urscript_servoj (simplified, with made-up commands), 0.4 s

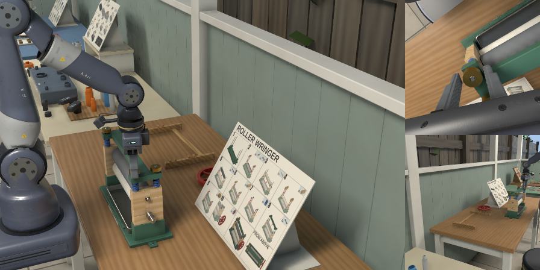R joints 4 8 117 0 55 10, 338 -21 231, 1 0 -100, 25 97 0, 38. Torso joints 532. Base. Camera 14 -1270 898, 35 84 -41, 92 -39 -1
servoj([0.0781, 0.1354, 2.0488, 0.0019, 0.9517, 0.1700])
rq_move(167)
set_torso([0.532])
set_base([0.000, 0.000, 0.0000])

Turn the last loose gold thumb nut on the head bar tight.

servoj([0.0781, 0.1386, 2.0461, -0.0010, 0.9538, -0.7333])
